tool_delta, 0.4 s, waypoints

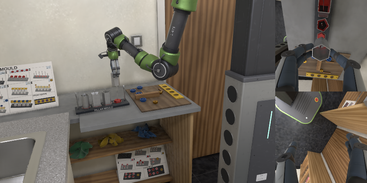R 558 480 1107, -20 95 23, -74 -30 60, 126, tips 0 -75 146, 12 74 147, -12 74 147. L -155 324 1268, 0 100 0, -32 1 95, 38, tips 0 28 145, 12 -28 146, -12 -28 147. Base. Camera 1384, -2 33 94, 100 6 0

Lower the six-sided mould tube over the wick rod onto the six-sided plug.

R500500500t500500500i500500500m500500500 L500500573500500500486t500490498i500509498m500509498 B500500500
